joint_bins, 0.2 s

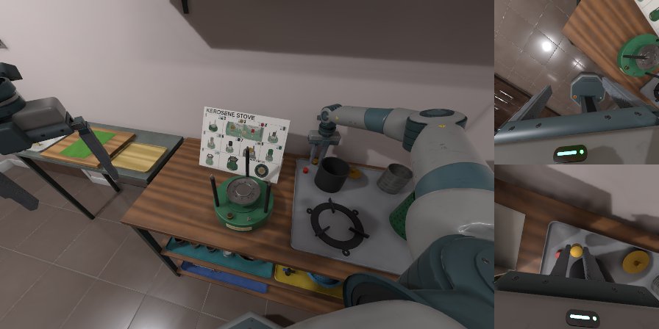R joints 81 60 -103 64 -85 70 -150, 633 -606 57, 0 0 -100, -45 -89 0, 31. L joints 107 45 -81 120 -69 101 -91, 483 205 396, 0 0 -100, 20 -98 0, 128. Torso joints 780. Base. Camera 132 -32 689, 66 -27 -70, -37 -93 0

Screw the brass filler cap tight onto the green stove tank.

133 130 128 156 119 132 128 1 128 128 128 128 128 128 128 255 128 128 128 128
